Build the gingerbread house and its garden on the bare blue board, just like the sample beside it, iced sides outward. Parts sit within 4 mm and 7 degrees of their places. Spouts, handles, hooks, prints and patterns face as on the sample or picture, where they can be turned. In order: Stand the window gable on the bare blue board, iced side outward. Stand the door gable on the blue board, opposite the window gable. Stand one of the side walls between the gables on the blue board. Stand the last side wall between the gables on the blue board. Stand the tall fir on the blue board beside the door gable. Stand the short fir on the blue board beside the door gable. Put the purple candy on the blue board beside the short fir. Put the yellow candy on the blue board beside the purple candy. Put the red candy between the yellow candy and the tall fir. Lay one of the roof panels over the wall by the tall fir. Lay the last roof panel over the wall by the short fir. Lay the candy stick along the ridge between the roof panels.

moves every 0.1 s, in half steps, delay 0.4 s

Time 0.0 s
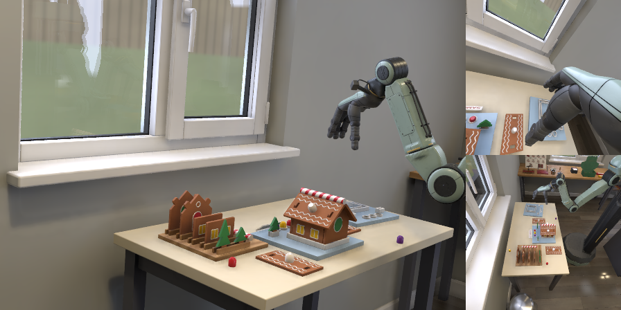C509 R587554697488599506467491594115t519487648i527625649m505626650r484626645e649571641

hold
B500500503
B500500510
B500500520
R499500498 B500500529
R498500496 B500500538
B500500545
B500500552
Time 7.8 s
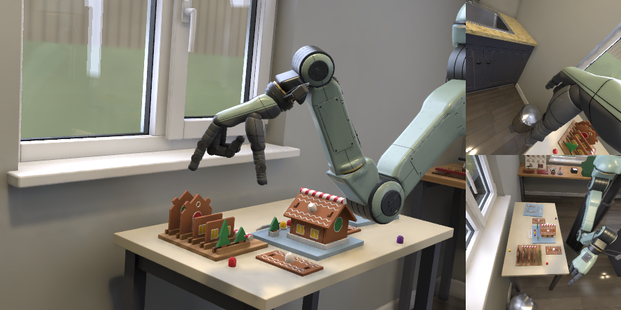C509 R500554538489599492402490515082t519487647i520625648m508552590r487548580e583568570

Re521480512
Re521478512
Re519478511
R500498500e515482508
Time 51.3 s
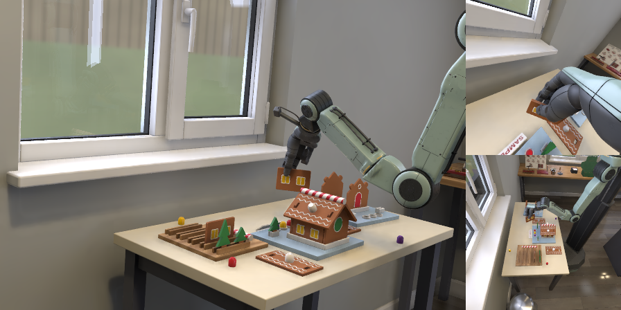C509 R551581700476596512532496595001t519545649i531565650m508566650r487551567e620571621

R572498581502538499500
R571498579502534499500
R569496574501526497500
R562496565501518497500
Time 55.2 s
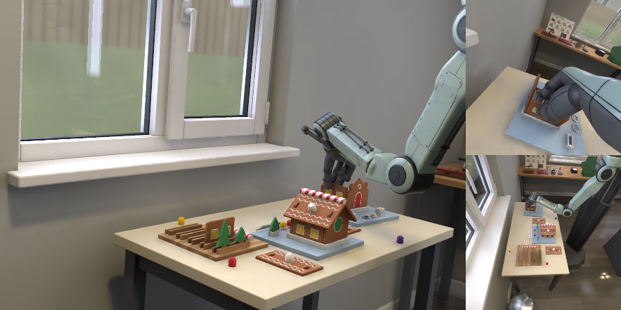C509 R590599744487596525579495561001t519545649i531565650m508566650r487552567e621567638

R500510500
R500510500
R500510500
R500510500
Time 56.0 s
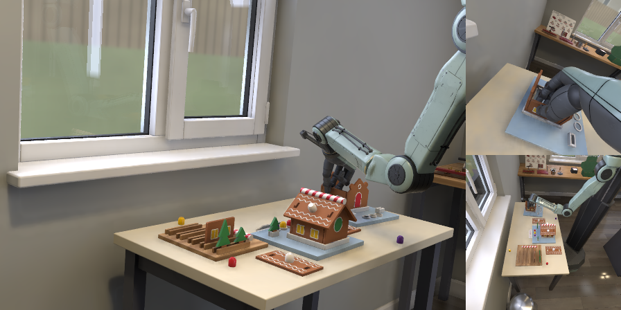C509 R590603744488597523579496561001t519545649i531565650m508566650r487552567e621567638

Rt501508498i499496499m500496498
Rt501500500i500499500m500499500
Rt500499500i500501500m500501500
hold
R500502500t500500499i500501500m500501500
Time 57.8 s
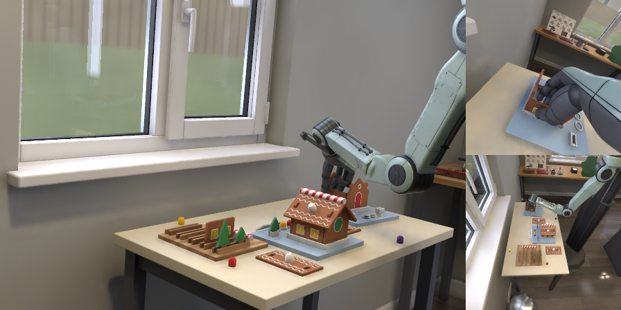C509 R590603744488597523579496561017t519538649i531574650m508574650r487548579e621567638

R452442432494484492500
R443454423492476488500
R438468421491470486500
R437478424490466485500
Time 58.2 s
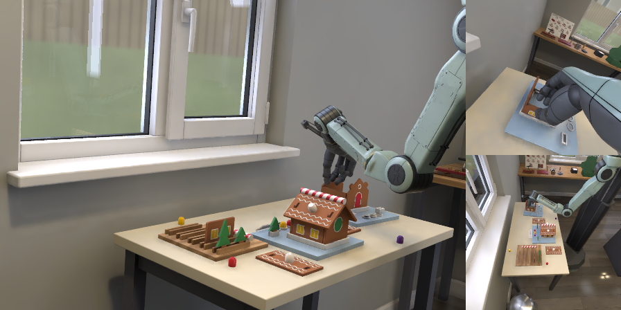C509 R588591739488597522578495563017t519538649i531574650m508574650r487548580e620567637

R438484426490466483500
R439490427490466485500
R438492426492464484500
R438494426492464484500
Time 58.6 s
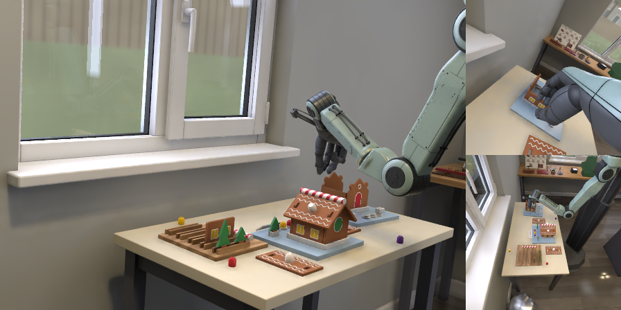C509 R576581722493599516564492576017t519538649i531574650m508574650r487548580e616567631

R438494426494466483500
R438496426494466483500
R438496426494466483500
R438496426497466484500
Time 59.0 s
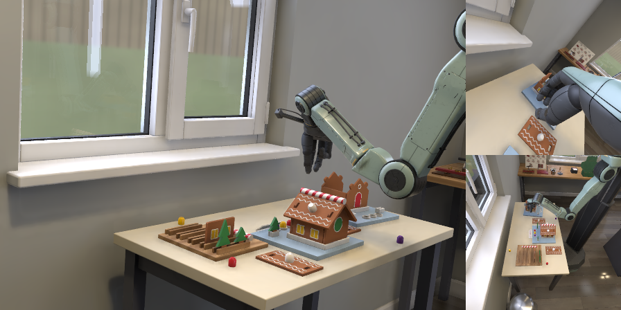C509 R563579706503599510541490591017t519538649i531574650m508574650r487548580e612568626

R436496427498466483500
R438496426498466483500
R438494426498466483500
R439496425498466483500
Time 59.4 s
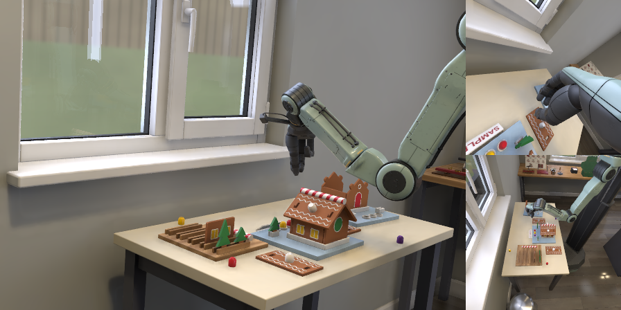C509 R550578689514599509514489598017t519538649i531574650m508574650r487548580e608567620

R439496425501466484500
R439496423501466484500
R440496422501466484500
R441498424503466483500
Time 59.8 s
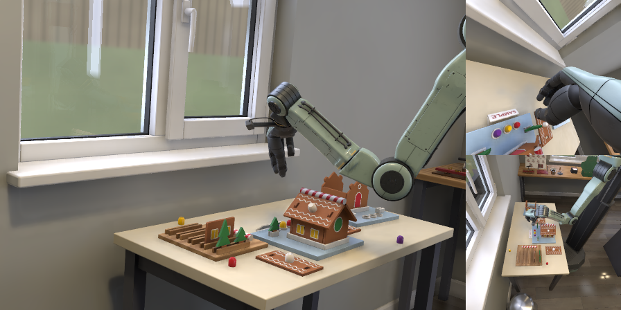C509 R537577673525596514487489599017t519538649i531574650m508574650r487548580e602566614

R441500424504466485500
R442504421504466485500
R441510419504466485500
R441520418506466486500
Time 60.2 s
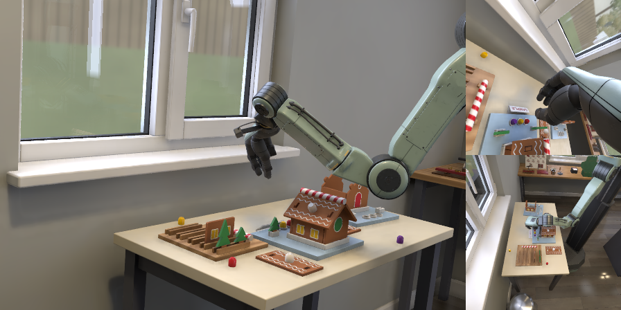C509 R525576658532592522464490593017t519538649i531574650m508574650r487548580e598564610

R442532421506472488500
R448546429505478491500
R459554447502484495500
R475558467499492498500
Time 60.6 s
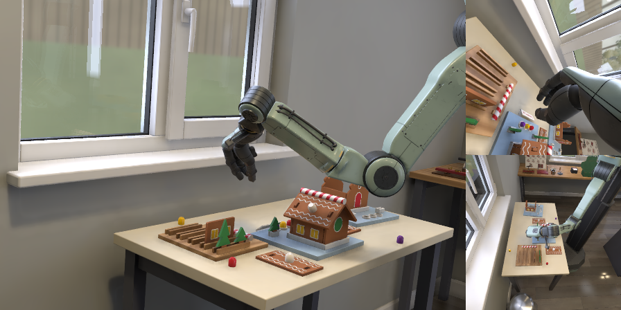C509 R512576641536587535440493580017t519538649i531574650m508574650r487548580e592561602

R489552486498496501500
R499540498
R504528505
R505518506
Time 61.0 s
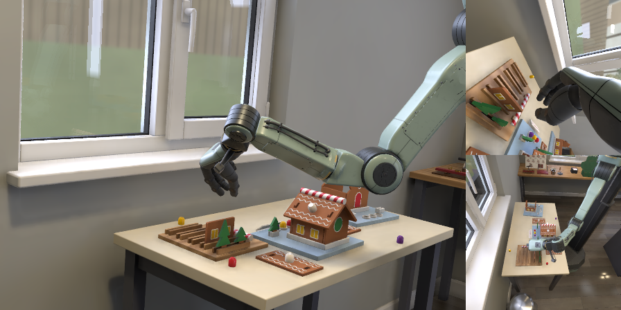C509 R501587625536581545426496567017t519538649i531574650m508574650r487548580e588558595

R503510505
R501506502
hold
hold
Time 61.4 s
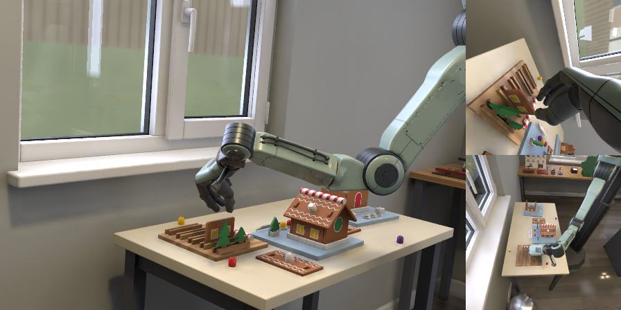C509 R500595625536582545425496566017t519538649i531574650m508574650r487548580e589559595

hold
R504508503
R504518505
R505524506
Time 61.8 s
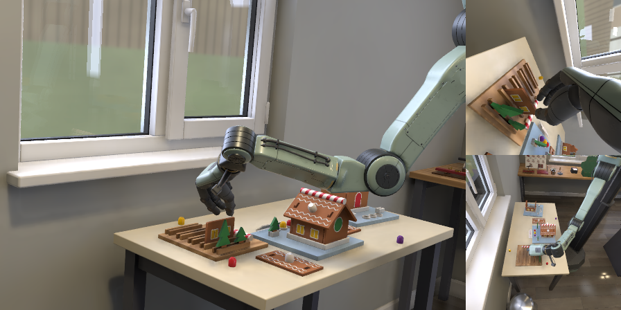C509 R500596625535582545425496566017t519538649i531574650m508574650r487548580e590559595

R505524506
R505524506
R505524506
R504520505
R504514503
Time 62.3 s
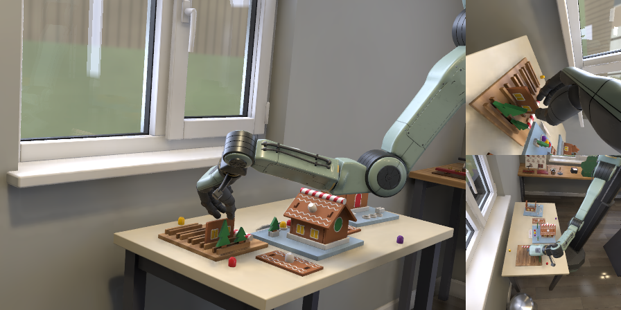C509 R501599626535582545425496566017t519538649i531574650m508574650r487548580e591560596

R503508501
hold
hold
hold
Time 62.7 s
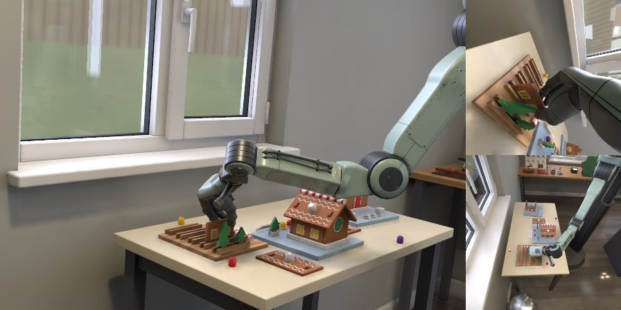C509 R502605627535582545425496566017t519538649i531574650m508574650r487548580e592561597

Rt500503500i500495500m500496500
Rt500505500i500494500m500495500
Rt500505500i499493500m500494500
Rt500505500i499493500m500494500
Rt500504500i500493500m500494500
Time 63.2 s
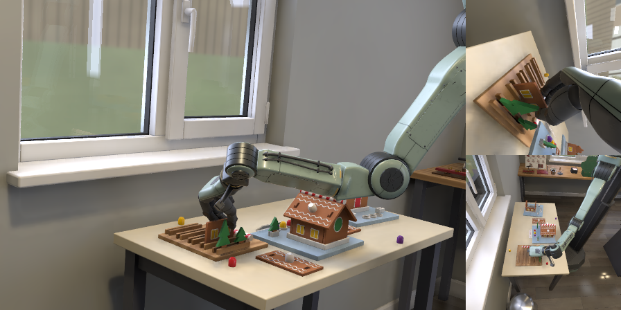C509 R503606627535582545425496566015t519539649i531573650m508573650r487548580e593561597

Rt500499500i500498499m500494500
Rt501506498i499496498m500498498r500500499
Rt501514495i498494497m500497497r500500496
Rt502519494i498493497m500496496
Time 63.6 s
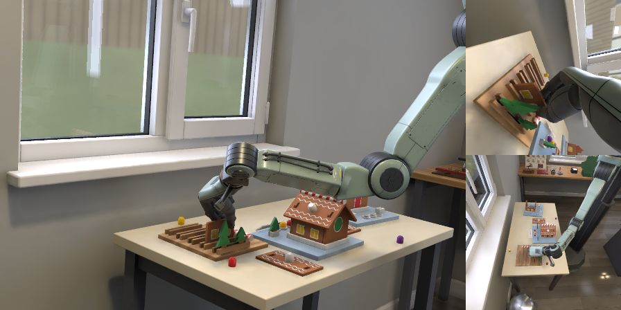C509 R502605627535582545425496566004t519543649i531566651m508566651r487548580e592561597

Rt502516495i498492497r500500496
R500494500m499494497r500500497
R500482500m499493497r500500497
R500472500r500501497
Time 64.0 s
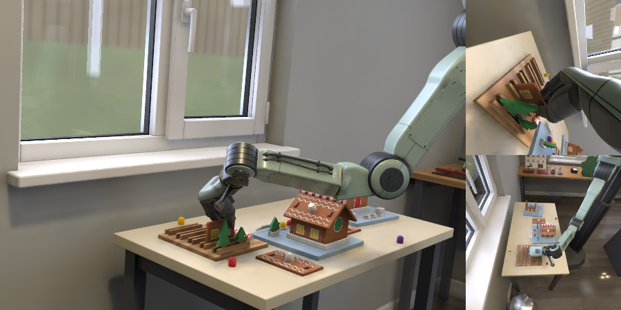C509 R502606627535582545425496566002t519544648i531565650m508565650r487548577e593561597

R501466502
R507458510r500501497
R518448524502498499500
R532444544502494499500r500501497
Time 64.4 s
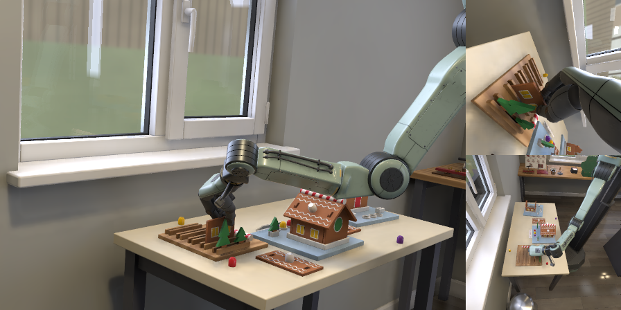C509 R503602627535582545425496566002t519545648i530565650m508565649r487549573e592561597

R547446562500490500500
R558454574500484500500
R563464581500480500500r500501499
R566472582502476499500
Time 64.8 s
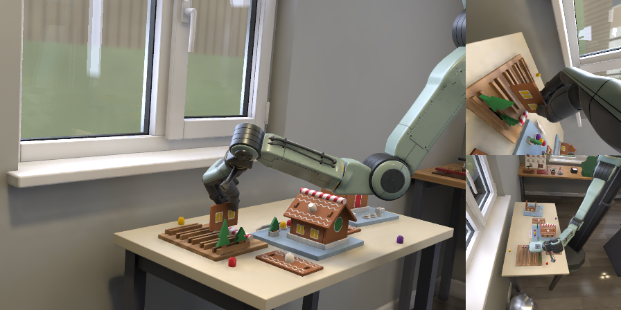C509 R506591633534582546424495564002t519545648i530565650m508566649r487550569e596563599

R566476582502472499500
R567480583502470499500
R567484583502470499500
R568486581502472499500
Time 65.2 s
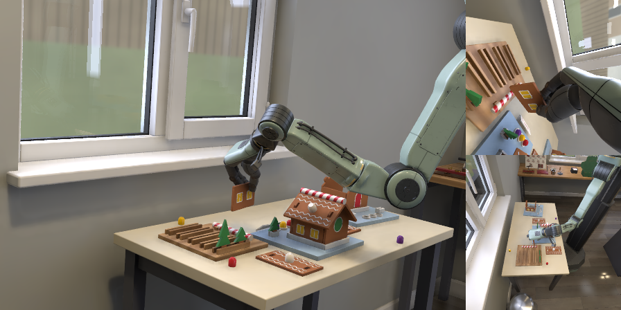C509 R519583650526582550415495552002t519545648i530565650m508565649r487551568e611570605

R563488576502474499500
R560490573502474499500
R558490570500474500500
R556490566500476500500
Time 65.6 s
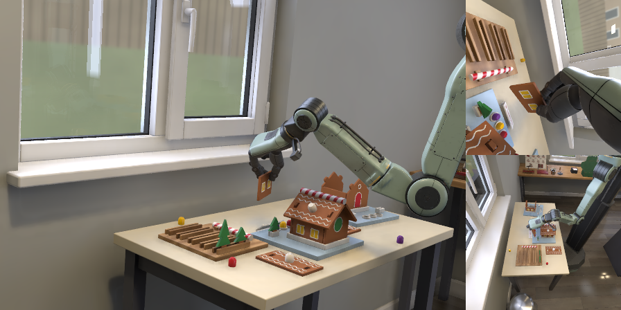C509 R532579666516582555406495534001t519545648i530565650m508565649r487551567e623573609

R554490565502478499500
R554490565502478499500
R553490563501478497500
R555490564499478498500
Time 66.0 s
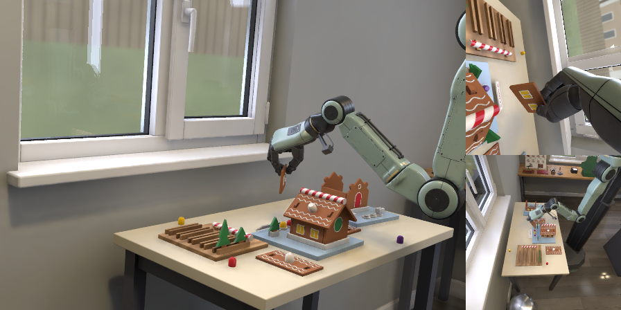C509 R544577682504582557401495514001t519545648i530565650m508565649r487551567e633574610

R556490566500478500500
R558490570500476500500
R561488573499474498500
R566486577499472498500
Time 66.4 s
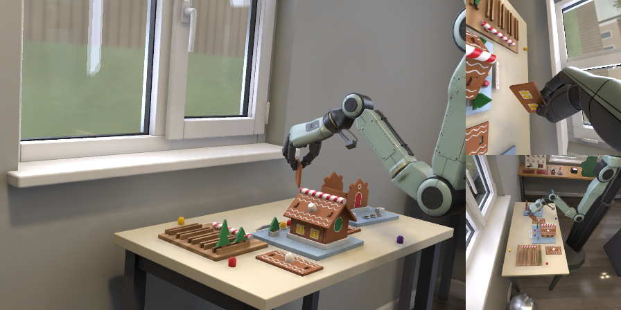C509 R557574698493582557400496494001t519545648i530565650m508565649r487551567e635574615

R568486581501472497500
R571488583501472497500
R571490583499470498500
R571492583500470500500
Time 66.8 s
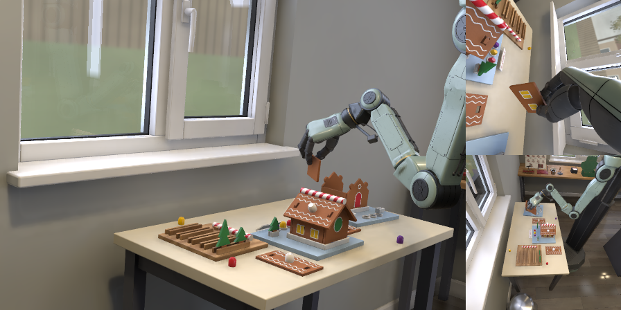C509 R571572714482582555403495474001t519545648i530565650m508565649r487551567e634572628

R571494583500472500500
R570498582499474498500
R566504577499476498500
R564510573499480498500
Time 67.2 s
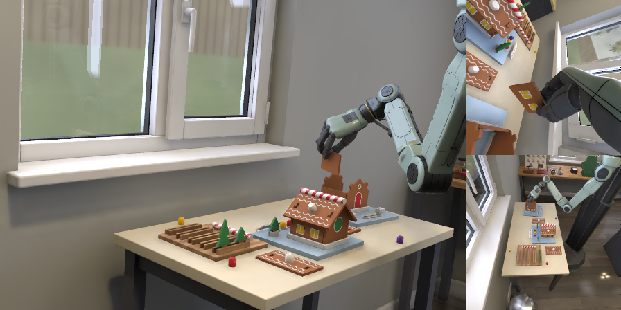C509 R586570733469581550412496453001t519545648i530565650m508565649r487551567e638564649

R560520569501486497500
R551528560501492497500
R539536544501496497500
R525538528
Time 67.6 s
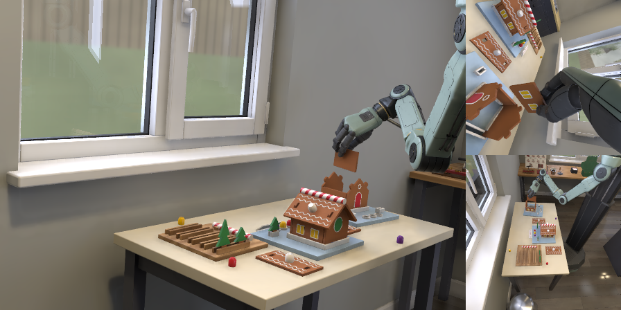C509 R600571750460581543423495437001t519545648i530565650m508565649r487551567e644553668

R511532514
R504524505500500500500
R500518500
R500512500
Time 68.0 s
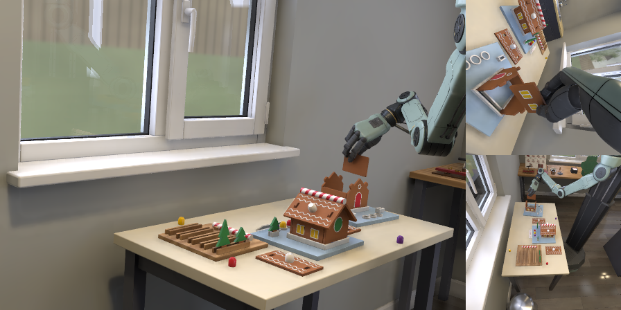C509 R609578760459581541426496433001t519545648i530565650m508565649r487551567e648545676

R499508498
hold
hold
R499506498496500497500
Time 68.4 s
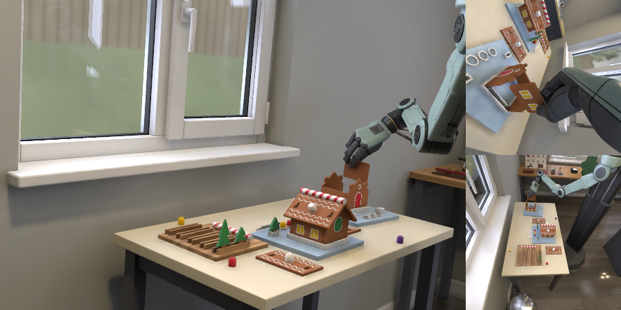C509 R610582761458581541426496433001t519545648i530565650m508565649r487551567e648544677

R499512498494500496500
R499514498
R499518498497498499500
R499528498
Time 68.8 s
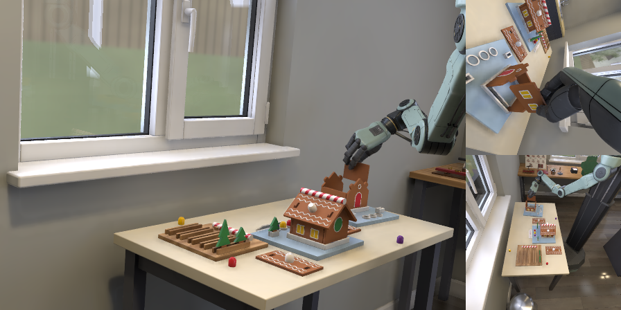C509 R610583761459582540426496433001t519545648i530565650m508565649r487551567e648545677

R500536500
R502542499
R502544499
R500536500
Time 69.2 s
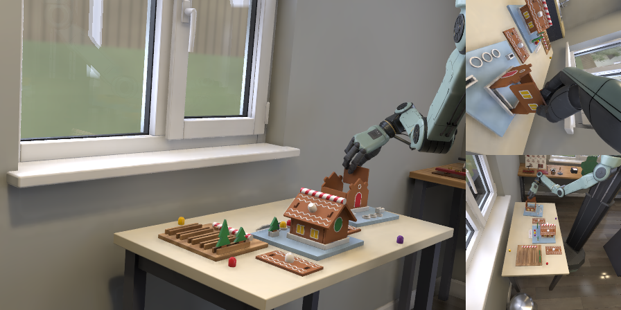C509 R609587760460583538426495432001t519545648i530565650m508565649r487551567e647544677

R500524500
R500514500
R500510500
R500506500
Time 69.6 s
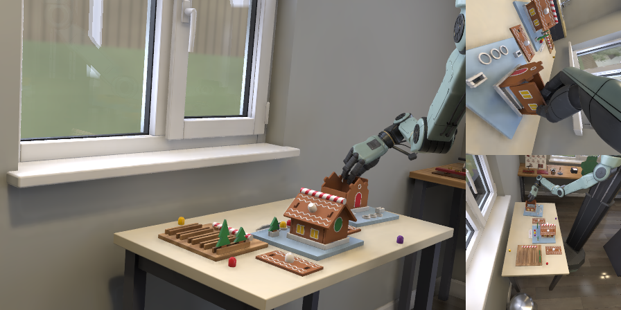C509 R610596760460584537426495432001t519545648i530565650m508565649r487551567e647544677

R500504500
hold
hold
hold
